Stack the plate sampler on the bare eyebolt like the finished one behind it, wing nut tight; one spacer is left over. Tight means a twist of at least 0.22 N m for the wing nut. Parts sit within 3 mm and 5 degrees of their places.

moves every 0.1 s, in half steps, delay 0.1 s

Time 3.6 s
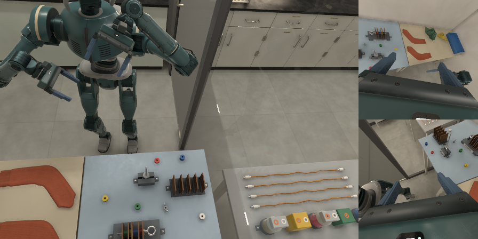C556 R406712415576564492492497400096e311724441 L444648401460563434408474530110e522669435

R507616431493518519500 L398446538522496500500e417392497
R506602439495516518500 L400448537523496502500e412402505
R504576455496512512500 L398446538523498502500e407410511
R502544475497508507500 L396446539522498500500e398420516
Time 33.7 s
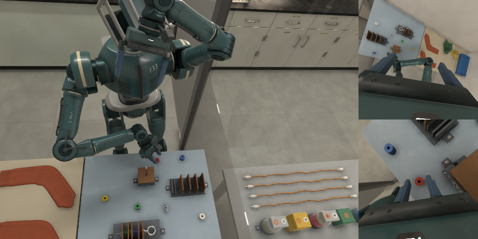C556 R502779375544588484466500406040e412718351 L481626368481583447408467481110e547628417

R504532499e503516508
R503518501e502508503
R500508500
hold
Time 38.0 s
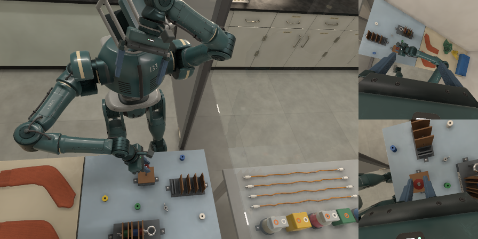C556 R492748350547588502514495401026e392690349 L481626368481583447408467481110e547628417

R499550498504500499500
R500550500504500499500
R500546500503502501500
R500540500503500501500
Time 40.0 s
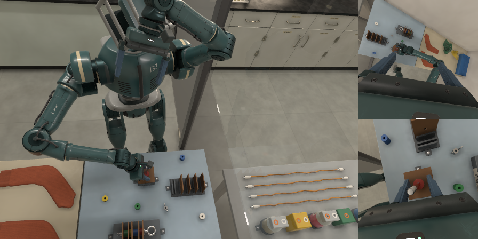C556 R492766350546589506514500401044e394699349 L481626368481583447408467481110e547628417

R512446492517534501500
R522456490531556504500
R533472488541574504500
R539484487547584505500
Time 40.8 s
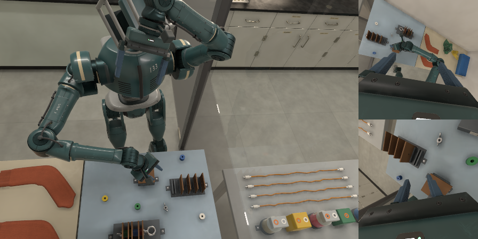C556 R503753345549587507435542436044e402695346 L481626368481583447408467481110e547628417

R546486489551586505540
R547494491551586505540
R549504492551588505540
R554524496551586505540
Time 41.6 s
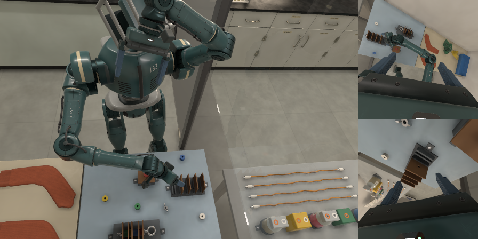C556 R525758342552585507438532571092e422702347 L481626368481583447408467481110e547628417

R541554504545572504500
R524538504533552503500
R510518501517528501500
R503506501507512500500
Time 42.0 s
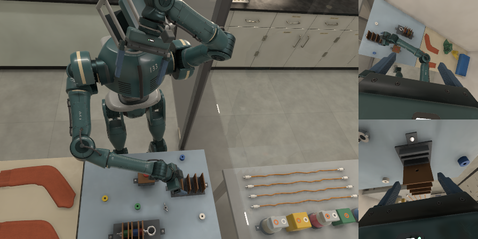C556 R534770343554584508481503598096e431708350 L481626368481583447408467481110e547628417

hold
hold
R500500500
R500502500498500501494
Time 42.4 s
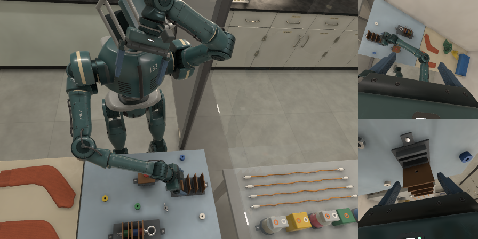C556 R534771343554584508487500599096e432709350 L481626368481583447408467481110e547628417

R500508500
R500514500500500500496
R499530498
R499540498500500500497
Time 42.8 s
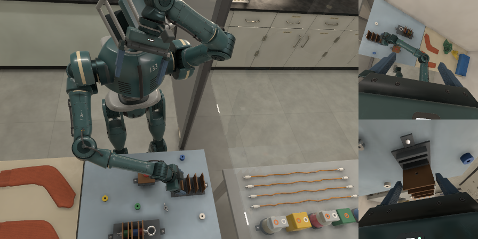C556 R534773343554584507487500599087e432710350 L481626368481583447408467481110e547628417

R498536501
R500522500
hold
hold
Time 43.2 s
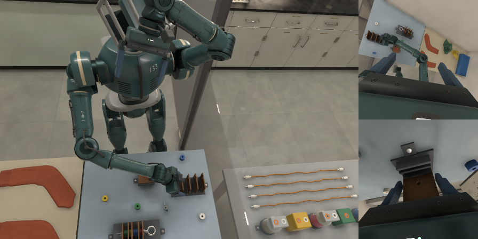C556 R534779343554584507487500599084e433713352 L481626368481583447408467481110e547628417

R500500500500500500460
R500500500500500500460
R500500500500500500460
R500500500500500500490
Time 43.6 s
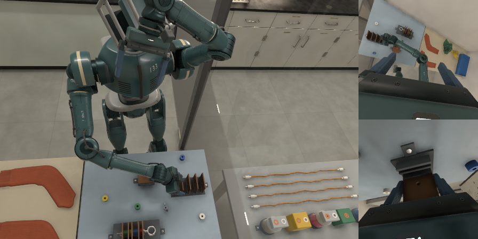C556 R534779343554584507487500599076e433714352 L481626368481583447408467481110e547628417

R500500500500500500490
R500500500500500500490
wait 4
R500494500
R500482500
R500460500
R499442503499496498500
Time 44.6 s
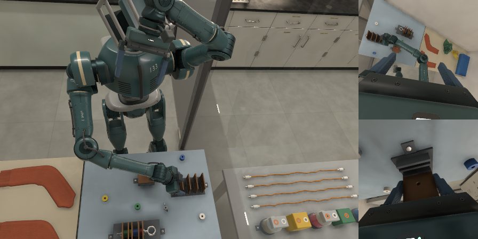C556 R534777343554584507487500599076e433713352 L481626368481583447408467481110e547628417

R499436506491486497500
R496442512482472495500
R490452518469452489500
R482460524457436485500
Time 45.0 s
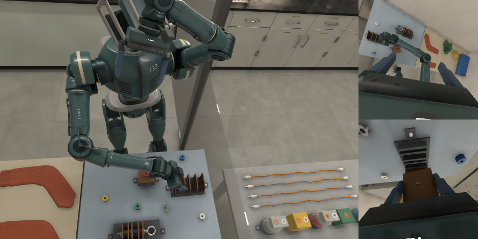C556 R533764345555583507472510596076e430707349 L481626368481583447408467481110e547628417

R477462527450430485500
R474460529447428484500
R474462529444428484500e458472491
R473462527443428482500e457470492
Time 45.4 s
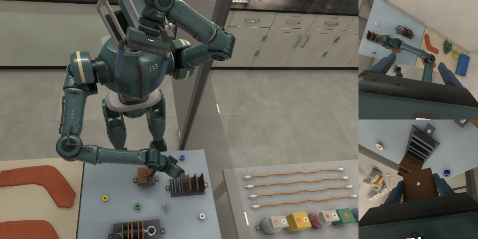C556 R528756350561579507434546559076e422702347 L481626368481583447408467481110e547628417

R469460522442428485500
R465462516441430486500
R463462510440432484500
R459460503439432483500
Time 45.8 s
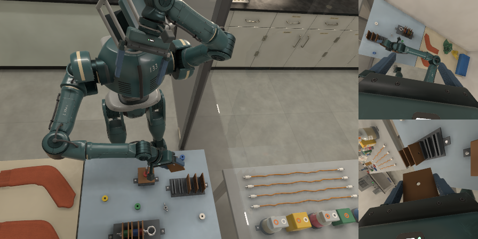C556 R521747355566575506425566495076e412696346 L481626368481583447408467481110e547628417

R456460498438432485500e443470504
R451462491435434485500e441468508
R446466487432436484500
R441474486434436486500
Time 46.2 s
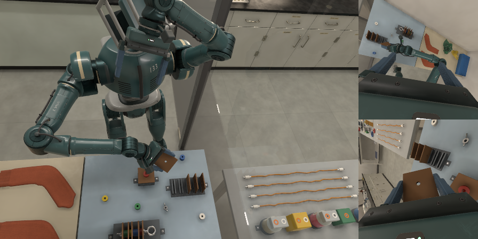C556 R511739354571570505450556433076e400690347 L481626368481583447408467481110e547628417

R436492487434438486500
R435510488432440484500
R443528489434444486500
R456536491440450489500
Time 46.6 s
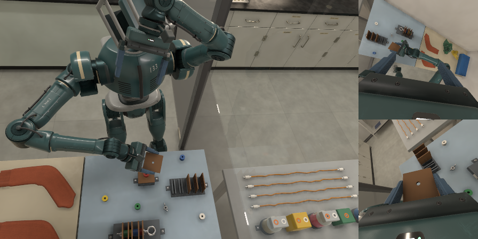C556 R498738351576565505492516402076e384690352 L481626368481583447408467481110e547628417

R474530493460466493500e475510514
R486518493478482495500
R495506496490492499500
hold
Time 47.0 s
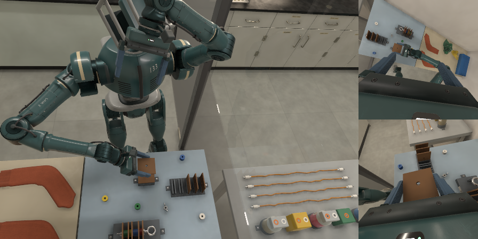C556 R493744349578562505514490401076e377693355 L481626368481583447408467481110e547628417

hold
R500504500
R500510500
R501518502
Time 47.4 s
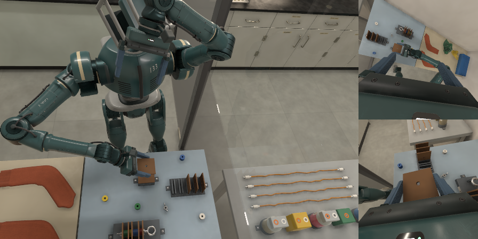C556 R493744350578563505514490402076e377693355 L481626368481583447408467481110e547628417

R501524502
R500534500502500499500
R500542500505500497500
R500548500507500493500
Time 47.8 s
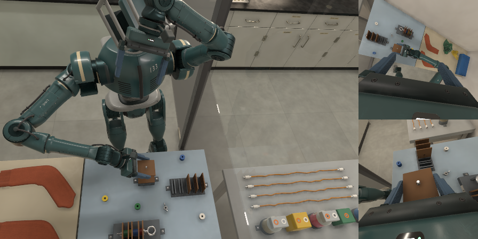C556 R493750350578562505514490402076e378696355 L481626368481583447408467481110e547628417

R499552498509500492500
R499550498511502491500
R500546500509502492500
R500536500508500495500
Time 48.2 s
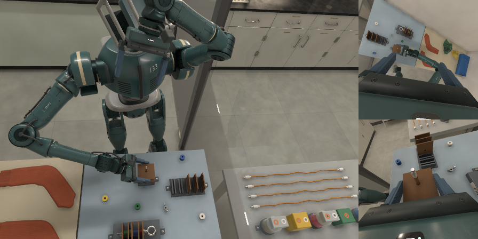C556 R493762350582556509513497401076e378706357 L481626368481583447408467481110e547628417

R500526500507500496500
R500514500
hold
hold
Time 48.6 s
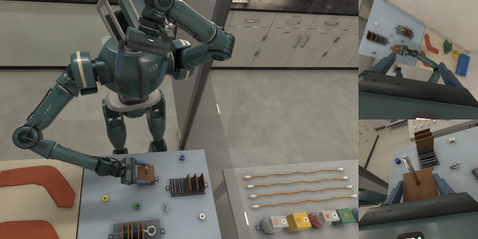C556 R493766350583554511513500401076e378710358 L481626368481583447408467481110e547628417

R500500500500500500517
hold
hold
hold
R500498500
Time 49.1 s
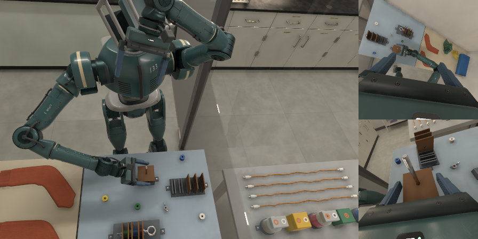C556 R493766350583554511513500401093e378710358 L481626368481583447408467481110e547628417

R500490500
R500478500e498478494
R503448501
R508422505
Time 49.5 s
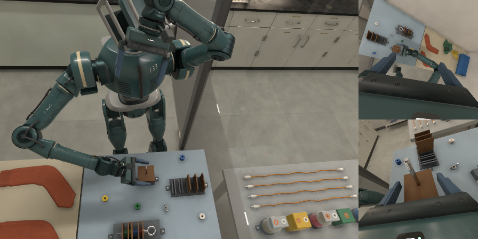C556 R493764350583554511513500401093e378708358 L481626368481583447408467481110e547628417

R525418517
R546430534501498502500
R573460553500498507500
R587496565499498510500e595484459
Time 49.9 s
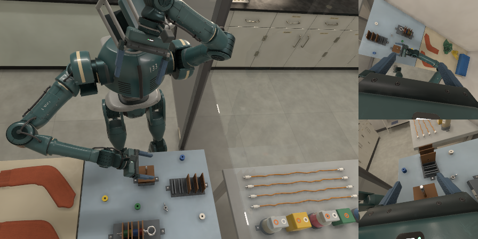C556 R500747355583555512514500401093e385695351 L481626368481583447408467481110e547628417

R597528573499498513500
R595552572499500517462
R591562570498500518500
R587570568496500519500e626554506
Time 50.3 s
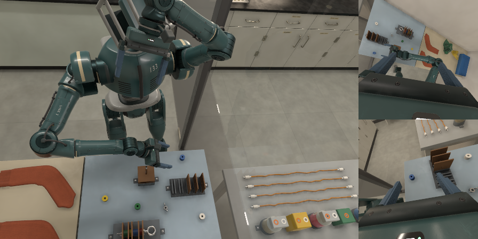C556 R518752368577563512516500401088e404701347 L481626368481583447408467481110e547628417

R570576557496498519500e610542515
R549578542498498518500e587536520
R522572524497500514500e553530518
R507562510498500511500
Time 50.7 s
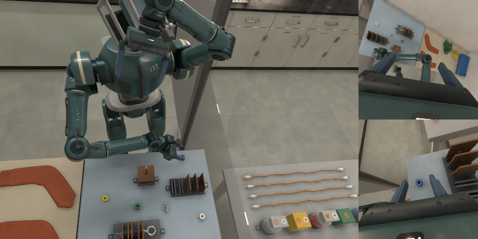C556 R533768380567573512517500401055e427710350 L481626368481583447408467481110e547628417

R497542502
R497522499
R497510499
hold
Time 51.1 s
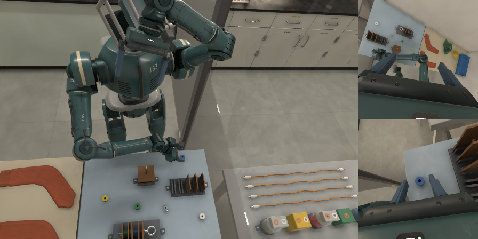C556 R534777381564576511517500401055e431714352 L481626368481583447408467481110e547628417

R500500500
hold
R502500499500500500490
R504504499
R508514502500500500490
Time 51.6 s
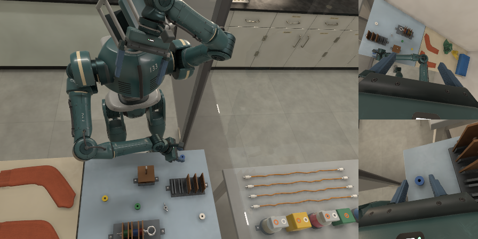C556 R534778381564576511517500401050e431715352 L481626368481583447408467481110e547628417

R511528502
R511538502500500500497
R508534502
R506520501
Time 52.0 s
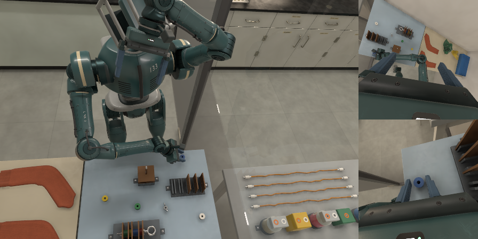C556 R536783382564576511517500401037e433718354 L481626368481583447408467481110e547628417

R503510501
hold
hold
R499500498500500500463
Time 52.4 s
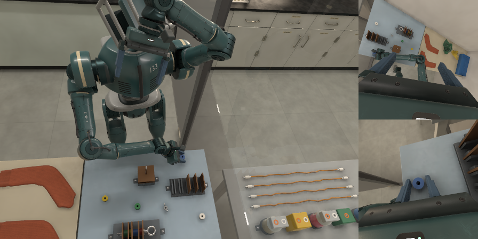C556 R537786382564576511517500401037e434720355 L481626368481583447408467481110e547628417

hold
hold
hold
hold
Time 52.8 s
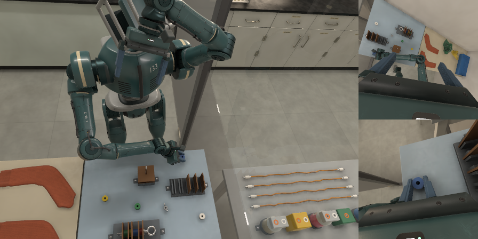C556 R536786382564576511517500401026e434719355 L481626368481583447408467481110e547628417

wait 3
R500490500
R500478500
R496448498e496466483
R488420493
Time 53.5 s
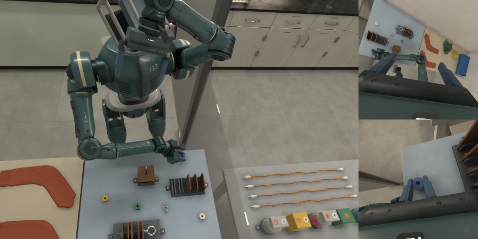C556 R536782382564576511517500401026e433718354 L481626368481583447408467481110e547628417

R466404477498500501500
R442402462498500501500
R420410447e410428472
R404416436497502499500e390426481
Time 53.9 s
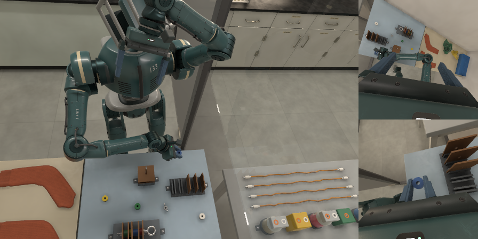C556 R527762376564577510516499401026e425706348 L481626368481583447408467481110e547628417

R399418432e381428494
R396420429e378432508
R396424429500502500500
R396434429497502499500
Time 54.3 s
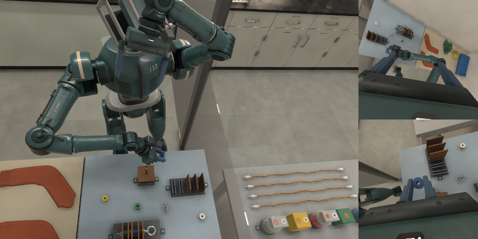C556 R506745361564576508515498401026e401691346 L481626368481583447408467481110e547628417

R403464439
R414494449
R440512467
R469514485
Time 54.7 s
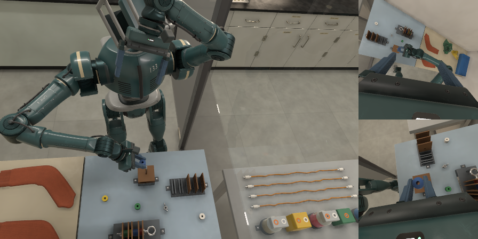C556 R486739350564576506514496401026e378687354 L481626368481583447408467481110e547628417

R490510495
hold
R499500498500502500500
hold
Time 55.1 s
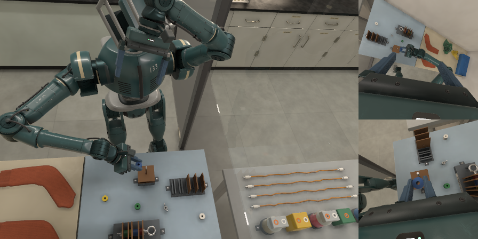C556 R484740349564577506514496401026e375688356 L481626368481583447408467481110e547628417

R500500500
R503500501
R516502502
R531504504
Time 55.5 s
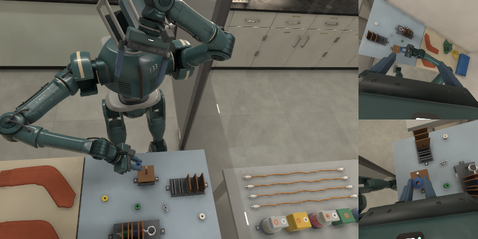C556 R485740349564576506514496401026e376688356 L481626368481583447408467481110e547628417

R538504504e539492479
R535504506e534490483
R521504503e522498490
R508508502
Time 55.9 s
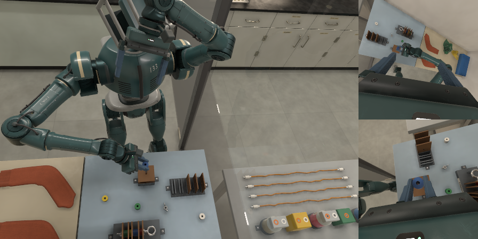C556 R491741350564577506514497401026e382687352 L481626368481583447408467481110e547628417

R501516502
R499524503
R498532501
R500540500
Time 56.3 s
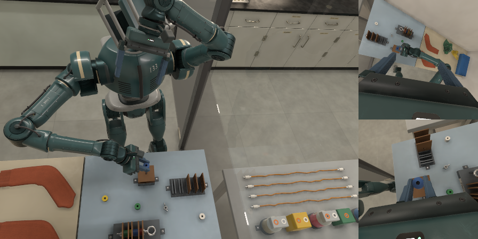C556 R492745350564576506514496401026e383689352 L481626368481583447408467481110e547628417

R500548500503500501500
R499550498504500502500
R499548498503500501500
R500544500503500501500
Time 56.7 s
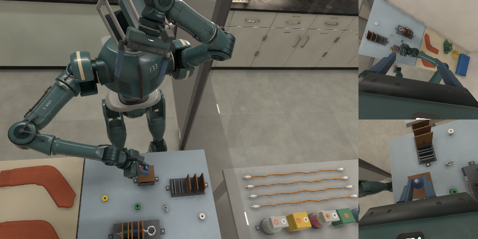C556 R492755350564577507514498401026e384694352 L481626368481583447408467481110e547628417

R500536500503500501500
R500526500
R500516500
hold
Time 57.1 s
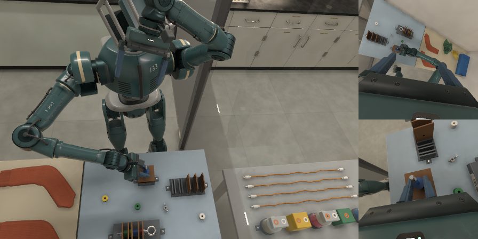C556 R492762350564577508514500401026e385698352 L481626368481583447408467481110e547628417

hold
hold
R500500500500500500518
hold
hold
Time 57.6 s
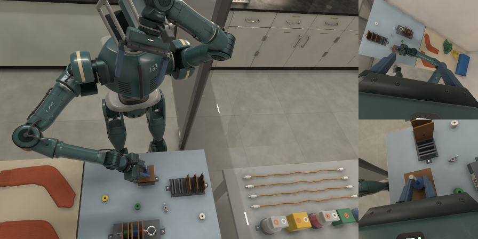C556 R492762350564577508514500401032e385698352 L481626368481583447408467481110e547628417

hold
R500492500
R500480500
R503468498508508502500
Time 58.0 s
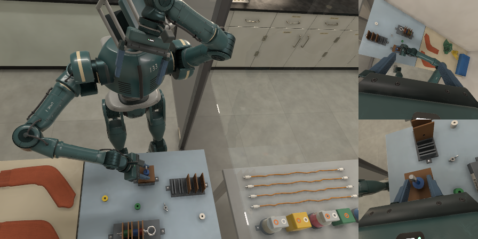C556 R492762350564577508514500401044e385698352 L481626368481583447408467481110e547628417

R511462495519522504500e510478493
R522466490533540507500e520480490
R535478487547560510500e532488486
R543486486558572512500e547494484
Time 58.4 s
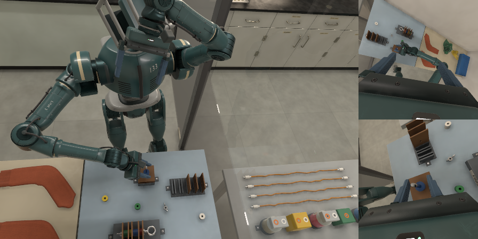C556 R494755348563577509497513401044e387694350 L481626368481583447408467481110e547628417

R550488484561578513500e551490483
R550488484561580513500
R550486484561578513500
R551486486559580514500
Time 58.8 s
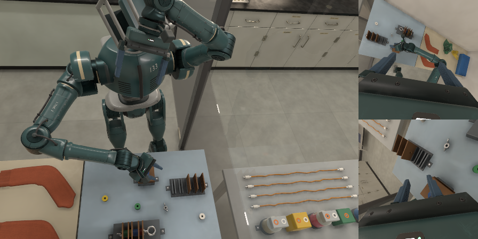C556 R505751345561579508441552438044e400692347 L481626368481583447408467481110e547628417

R551486486559580514500
R553492489558582512540
R554504491558582512540e557490496
R560522497558582512540
